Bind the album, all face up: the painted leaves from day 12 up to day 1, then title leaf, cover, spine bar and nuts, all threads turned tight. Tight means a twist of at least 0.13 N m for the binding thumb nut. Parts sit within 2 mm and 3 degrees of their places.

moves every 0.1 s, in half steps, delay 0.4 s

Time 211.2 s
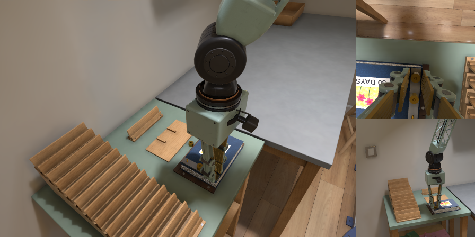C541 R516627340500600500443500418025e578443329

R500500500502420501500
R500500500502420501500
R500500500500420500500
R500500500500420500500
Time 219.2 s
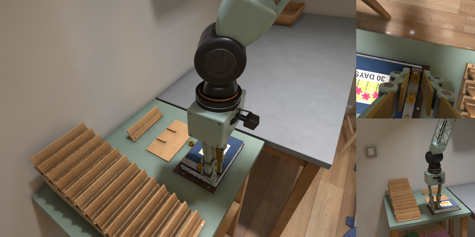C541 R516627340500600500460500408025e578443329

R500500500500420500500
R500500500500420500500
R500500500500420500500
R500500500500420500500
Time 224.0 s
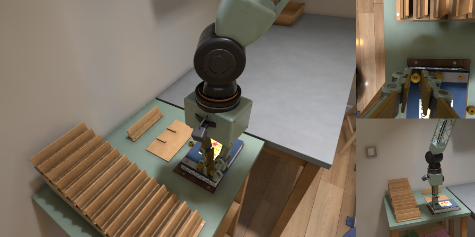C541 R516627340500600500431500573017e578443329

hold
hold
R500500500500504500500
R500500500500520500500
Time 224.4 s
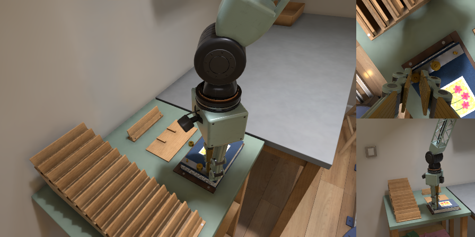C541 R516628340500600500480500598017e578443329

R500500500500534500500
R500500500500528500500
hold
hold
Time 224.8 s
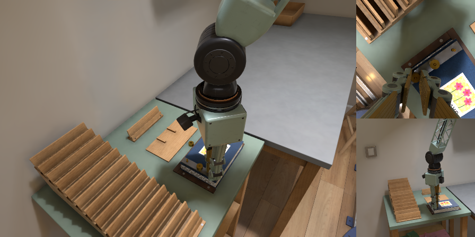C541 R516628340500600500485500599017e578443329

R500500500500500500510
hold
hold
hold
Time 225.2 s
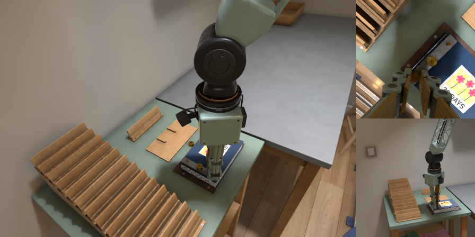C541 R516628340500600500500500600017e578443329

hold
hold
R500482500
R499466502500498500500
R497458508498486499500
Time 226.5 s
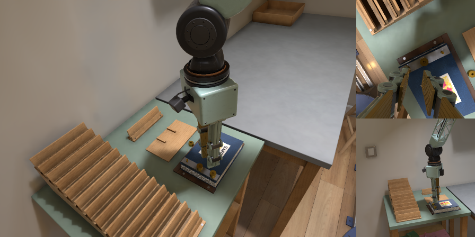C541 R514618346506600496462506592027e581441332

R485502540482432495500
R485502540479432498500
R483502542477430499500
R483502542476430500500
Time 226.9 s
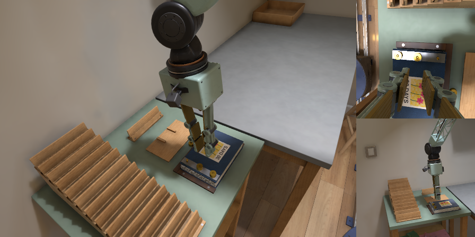C541 R510618355516598492421517559027e576448340

R483502542474430499500
R485504540473432501500
R485508540471432504500
R488512535469432506500
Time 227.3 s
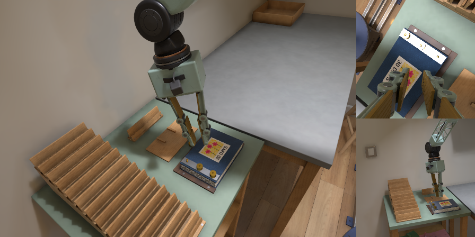C541 R507618364524596486403525508027e572458348

R489520531467434506500
R490532525469442506500
R493538517475452505500
R497534508483468503500
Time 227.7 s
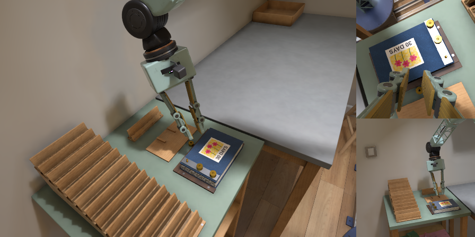C541 R503618373531593480413519454027e567469356

R498526503492484502500
R501514503
hold
hold
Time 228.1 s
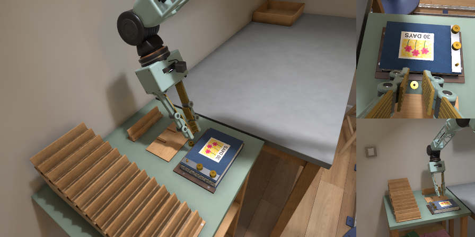C541 R502626377538589474441501419027e562486363

hold
R497516501
R497530501
R498538499
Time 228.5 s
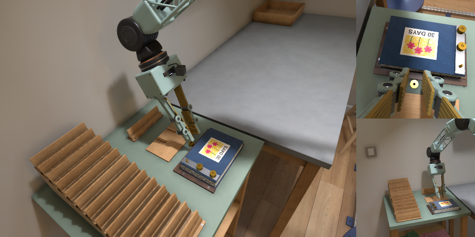C541 R502627378538589474443500418027e561488363

R501534498
R500524500501498503500
R500514500
R500506500
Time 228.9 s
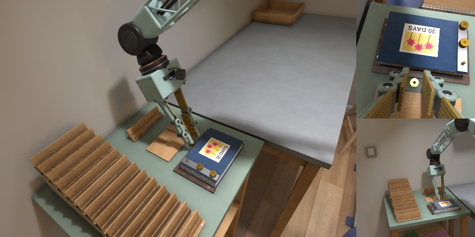C541 R501632378538589474443500418027e561490363

hold
R500500500
R500498500500502500473
hold
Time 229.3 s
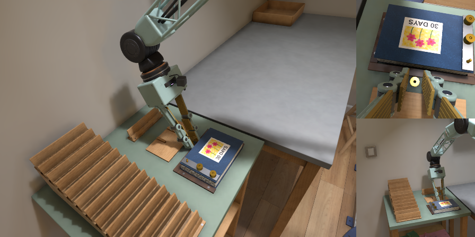C541 R501636378537589474443500418027e559493364

R500500500500500500500
hold
hold
hold
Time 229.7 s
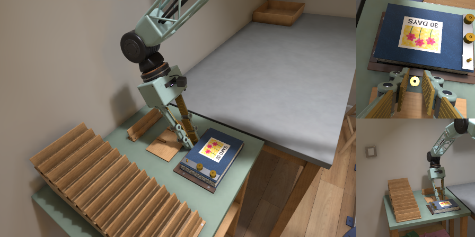C541 R501636378537589474443500418026e559493364

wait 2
R500482500
R500464500500498500500
R500450500502490501500
R499450497505478503500
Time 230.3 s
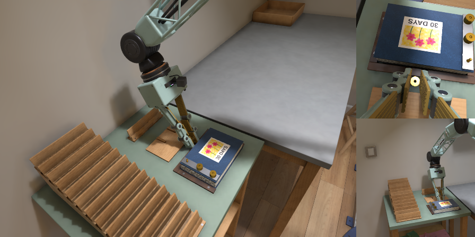C541 R501636378537589474443500418016e559493364

R500454493509460504500
R499460487514442505500
R499468484514432505500
R497476479514426505500
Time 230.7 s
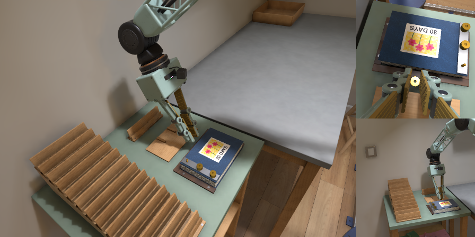C541 R501629378537590476447499415016e561488363

R497486476514424505500
R496492471513424502500
R495496468510424500500
R495498468508424498500
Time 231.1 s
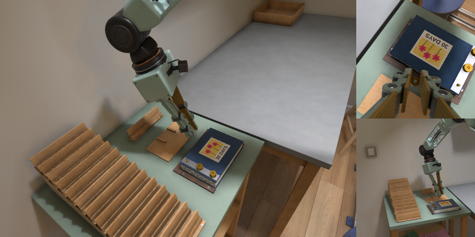C541 R501621375538593499487504401016e562476350

R497498466507426497500
R497498466507426497500
R495500468505424496500
R495500468505424493500
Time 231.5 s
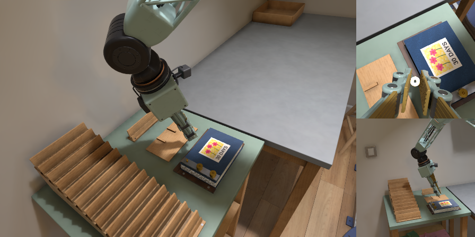C541 R500619369530592525542511410016e563466334

R498498467501426491500
R495498468501428491500
R497498469501428491500
R496502471500430490500
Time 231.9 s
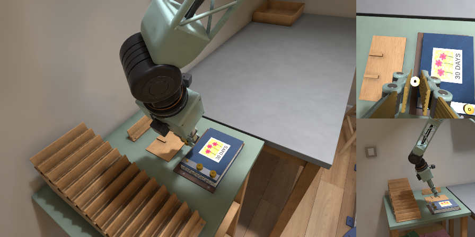C541 R500619362513590541584512447016e567457321

R498506474500440490500
R499512480500452493500
R498514489499470494500
R499510494499486497500
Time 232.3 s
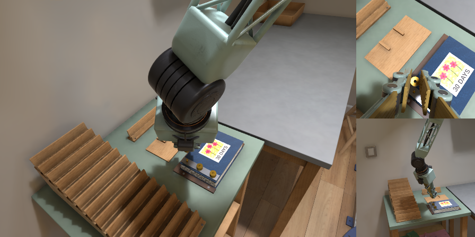C541 R499619356495589546600505500016e572449314

R500508500498496499500
hold
hold
hold
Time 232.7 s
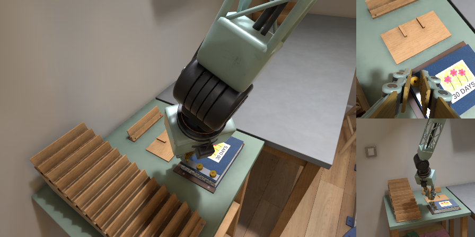C541 R498622352486589543595500531016e574447312

hold
R500504500
R500508500
R500512500
R500512500
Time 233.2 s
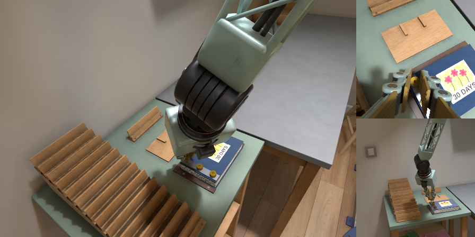C541 R498622352486589542595500531016e573447313

R500512500
R500512500
R500508500
R500504500
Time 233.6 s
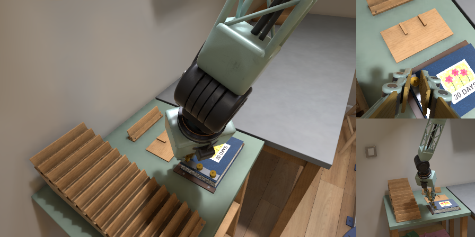C541 R498624352486589543595500531016e573448313

hold
hold
R500500500
hold
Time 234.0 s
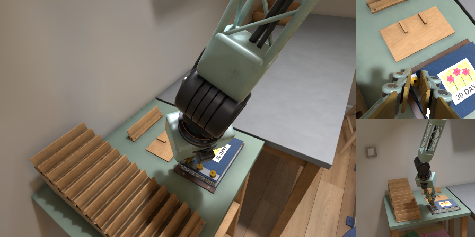C541 R498626352486589543595500531016e571449313

hold
hold
R500500500500500500510
R500500500500500500508
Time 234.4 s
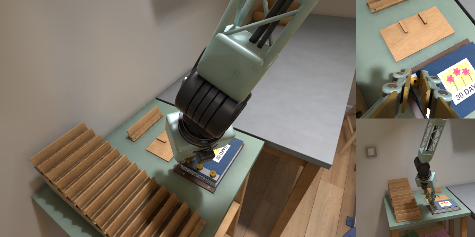C541 R498626352486589543595500531016e571449313

hold
hold
R500500500500498500500
R500502500496488495500
R500502500490478490500
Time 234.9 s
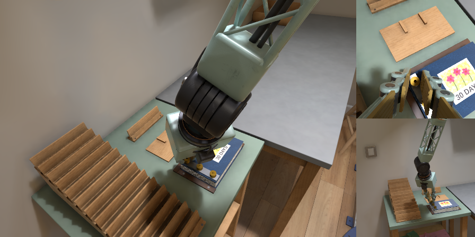C541 R498626352486589543595500531025e571449313

R499502502487476491500
R500500500488478492500
R500500500488480492500
R499498502488480492500
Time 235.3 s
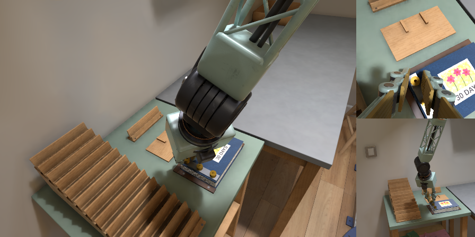C541 R498626352486590541594499535025e572449314

R499498502488480492500
R500500500490482493500
R500500500490482493500
R500500500488482492500
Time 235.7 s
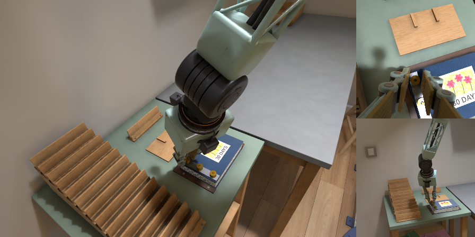C541 R498626352486594532586496550025e573447319

R499500502488482492500
R501502503490482493500
R500502500490480493500
R500502500488480492500
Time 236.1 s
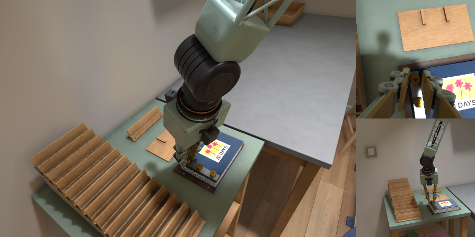C541 R498626352487596524578495562025e574447323

R501502503488476489500
R501502503485470487500
R500502500485470487500
R500502500485474490475
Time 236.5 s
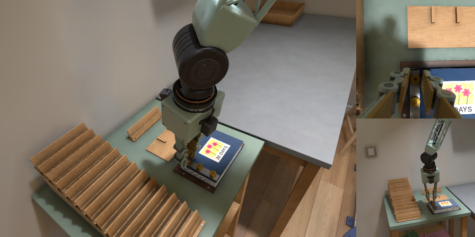C541 R498626352491599514567496575025e574448329

R500502500490482493500
hold
hold
hold
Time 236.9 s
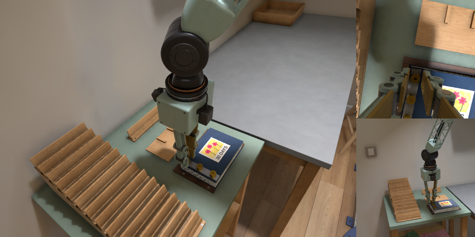C541 R498626352497600505551498586025e573450333

hold
R500502500500534500500
R500502500500566500500
R500502500499578502500
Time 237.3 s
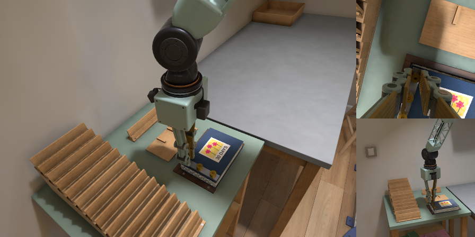C541 R498627352500600500544500590017e573452335

R500504500499580502500
R500504500500582500500
R500504500498580499500
R500504500500580500500
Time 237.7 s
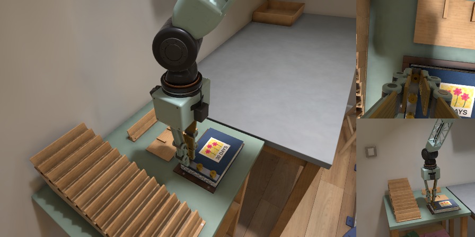C541 R498627352500600500570500571017e573452336

R500504500500580500500
R500504500500580500500
R500504500499582502500
R500504500500582500500
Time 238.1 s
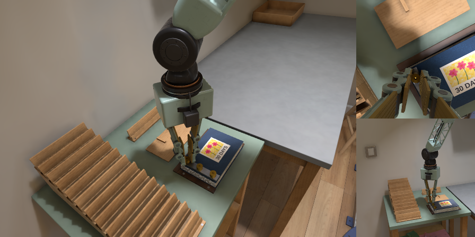C541 R498627353500600500597500525017e573452336

R500504500500580500500
R500504500500580500500
R500504500500582500500
R500504500500582500500
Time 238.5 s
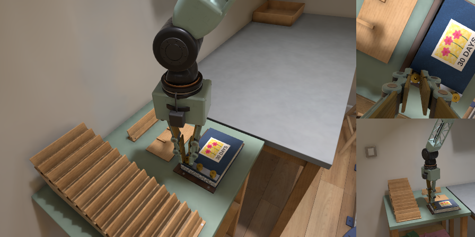C541 R498627353500600500594500465017e573452336

R500504500499580502500
R500504500499580502500
R500504500500582500500
R500504500498582499500
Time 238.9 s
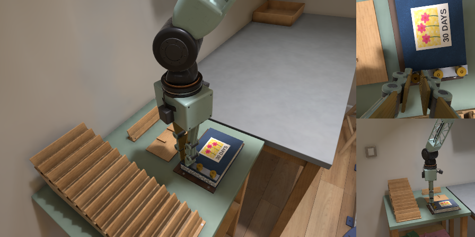C541 R498627352500600500556500417017e573452335

R500504500498580499500
R500504500500580500500
R500504500500580500500
R500504500500580500500
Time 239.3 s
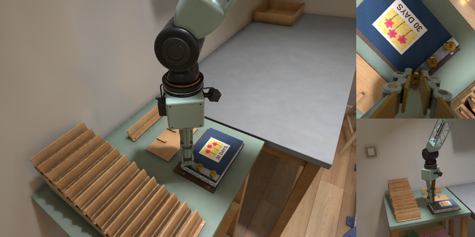C541 R498627352499600500498500400017e573452335

R500504500500582500500
R500504500499582502500
R500504500500580500500
R500504500500580500500
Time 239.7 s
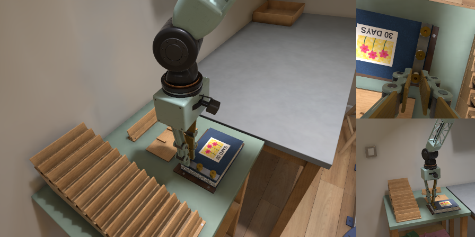C541 R498627352500600500441500419017e573452336

R500504500500580500500
R500504500499580502500
R500504500499580502500
R500504500500582500500
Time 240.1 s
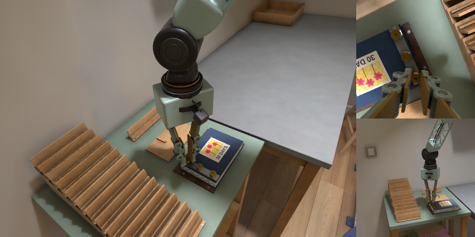C541 R498627352500600500405500469017e572452335

R500504500500582500500
R500504500500580500500
R500504500500580500500
R500504500500582500500
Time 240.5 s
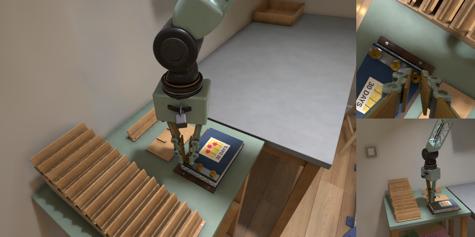C541 R498627352500600500404500528017e573452336

R500504500499582502500
R500504500499580502500
R500504500500572500500
R500504500500544500500
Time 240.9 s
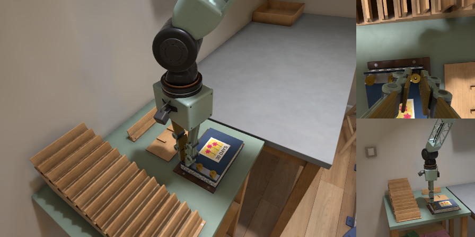C541 R498627352500600500438500579017e572452335

R500504500500514500500
hold
hold
R500500500500500500500
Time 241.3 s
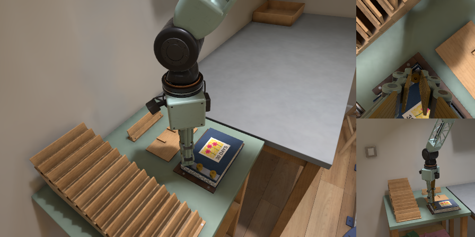C541 R498627352500600500493500600017e573452336

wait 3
R500502500500468500510
R500502500500436500508
R500504500500424500500
R500504500500420500500
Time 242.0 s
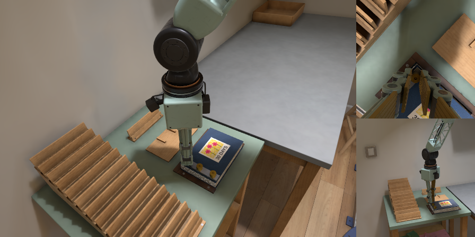C541 R498627352499600500500500600017e573452336

R500500500500420500500
R500500500501420498500
R500500500501418498500
R500500500500418500500
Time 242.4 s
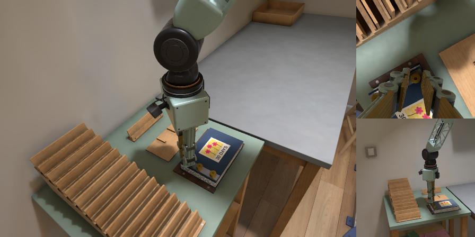C541 R498627352499600500463500593025e573452336

R500500500500420500500
R500500500500420500500
R500500500500420500500
R502500501500420500500
